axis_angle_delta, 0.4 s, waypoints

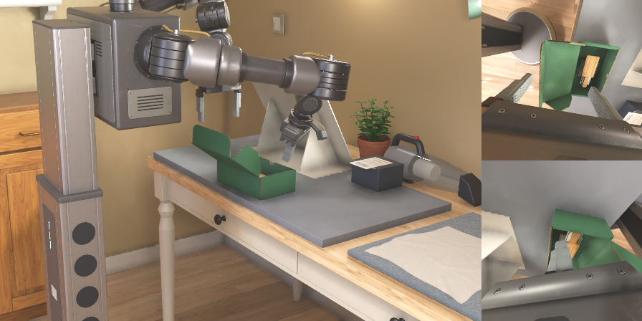R 522 -92 138, -5 38 -93, -86 -49 -15, 0. L 345 10 264, 0 0 -100, 100 3 0, 110. Base. Camera -627 -1717 733, 50 82 -29, 86 -52 1

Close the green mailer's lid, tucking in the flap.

right position: 0.7 -1.4 0.0; rotation: 0.09 0.42 -0.90 23.9
left position: -0.7 -0.6 0.0; rotation: -0.08 0.05 1.00 5.4
base: 0.0 0.0 0.0
